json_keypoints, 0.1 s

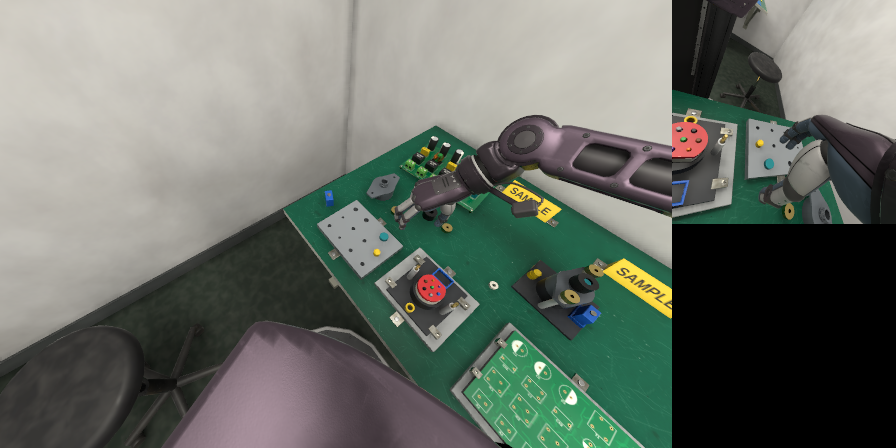R 409 13 882, 0 0 -100, -51 86 0, 60, tips 12 3 105, 20 76 105, 5 76 105, -8 34 56, -18 33 50. Base. Camera 111 34 1259, 47 28 -84, 51 -86 0
{"arm": {"points": [408.3, 13.5, 1001.9, 429.3, -21.1, 882.0, 388.2, 47.7, 881.7], "thumb": [12.4, 3.1, 104.8], "index": [20.0, 75.7, 105.4], "middle": [5.2, 75.9, 105.4], "ring": [-8.1, 34.3, 55.5], "little": [-18.2, 32.7, 50.3]}, "base": [0.0, 0.0, 0.000]}

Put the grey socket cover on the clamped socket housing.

{"arm": {"points": [435.0, 35.9, 1001.5, 449.9, -1.7, 881.6, 420.7, 73.2, 881.4], "thumb": [12.4, 3.4, 104.8], "index": [20.0, 76.3, 105.4], "middle": [5.2, 76.6, 105.4], "ring": [-8.1, 34.3, 55.6], "little": [-18.0, 32.7, 50.4]}}
